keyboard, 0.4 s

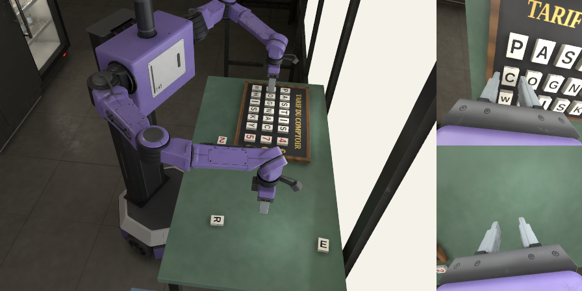R 155 1003 711, 0 100 0, -16 0 -99, 41. L 249 1029 1386, 0 100 0, -15 0 -99, 41. Base. Camera 1896, 0 72 70, 100 -1 0

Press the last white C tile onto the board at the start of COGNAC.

L> r38 w53
